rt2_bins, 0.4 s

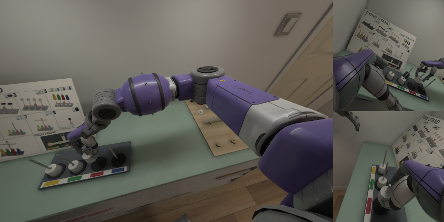R 442 123 106, -26 20 -94, 62 78 0, 17, tips 16 24 124, 15 67 125, 6 45 62, -11 43 55. L 337 394 175, 6 -86 -50, -100 -7 0, 96, tips 15 12 123, 21 -106 124, 4 -106 125, -13 -107 122. Base. Head -29 46. Camera 165 -39 490, 61 -34 -72, -48 -87 0

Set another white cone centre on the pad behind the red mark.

0 128 128 88 128 128 128 251 128 128 128 128 128 128 128 128 128 128 128 128 128 128 128 128 128 128 0 128 128 128 128 128 128 128 128 128 128 128 128 128 128 128 128 128
